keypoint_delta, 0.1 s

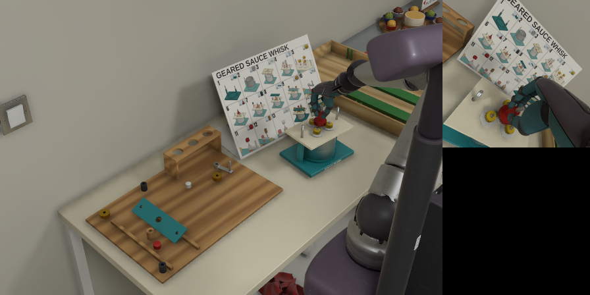R 299 1074 1541, 0 100 6, -61 -5 79, 8, tips 15 34 124, 24 56 125, 5 59 125, -10 43 56, -22 42 51. Base. Camera 1248, -1 62 79, 100 1 0

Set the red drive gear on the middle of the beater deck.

R500506500495499507505500494t501517494i498491496m500489495r500500500l501499500 B500500500
